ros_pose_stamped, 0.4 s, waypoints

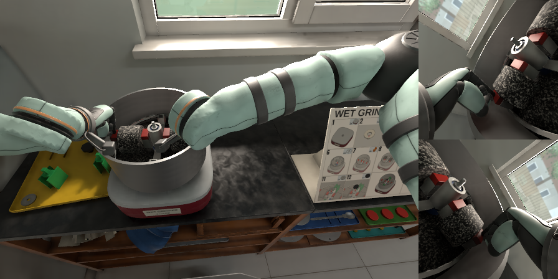R 488 -7 228, 25 -12 -96, 96 14 23, 0, tips 18 37 67, 14 42 105, 5 36 63. L 492 211 226, 25 12 -96, -96 16 -23, 0, tips 18 -37 67, 14 -41 105, 5 -37 63. Base. Camera 144 -7 565, 66 -7 -75, -8 -100 1
right_pose: {position: {x: 0.4877, y: -0.0065, z: 0.2276}, orientation: {x: 0.654, y: 0.744, z: 0.036, w: 0.135}}
right_gripper: {position: 0.0000}
right_thumb: {thumb_x: 0.0180, thumb_y: 0.0369, thumb_z: 0.0674}
right_index: {index_x: 0.0142, index_y: 0.0416, index_z: 0.1050}
right_middle: {middle_x: 0.0049, middle_y: 0.0362, middle_z: 0.0627}
left_pose: {position: {x: 0.4919, y: 0.2106, z: 0.2259}, orientation: {x: -0.647, y: 0.749, z: -0.039, w: 0.137}}
left_gripper: {position: 0.0000}
left_thumb: {thumb_x: 0.0176, thumb_y: -0.0371, thumb_z: 0.0673}
left_index: {index_x: 0.0142, index_y: -0.0413, index_z: 0.1049}
left_middle: {middle_x: 0.0053, middle_y: -0.0365, middle_z: 0.0627}
base: {forward: 0.0000, left: 0.0000, turn_left: 0.000}

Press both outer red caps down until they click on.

right_pose: {position: {x: 0.4954, y: -0.0056, z: 0.2234}, orientation: {x: 0.654, y: 0.744, z: 0.033, w: 0.131}}
right_thumb: {thumb_x: 0.0180, thumb_y: 0.0370, thumb_z: 0.0673}
right_index: {index_x: 0.0142, index_y: 0.0411, index_z: 0.1055}
right_middle: {middle_x: 0.0049, middle_y: 0.0362, middle_z: 0.0626}
left_pose: {position: {x: 0.4997, y: 0.2116, z: 0.2216}, orientation: {x: -0.647, y: 0.750, z: -0.036, w: 0.133}}
left_thumb: {thumb_x: 0.0182, thumb_y: -0.0376, thumb_z: 0.0678}
left_index: {index_x: 0.0143, index_y: -0.0397, index_z: 0.1047}
left_middle: {middle_x: 0.0056, middle_y: -0.0364, middle_z: 0.0627}
base: {forward: 0.0003, left: -0.0001, turn_left: 0.000}
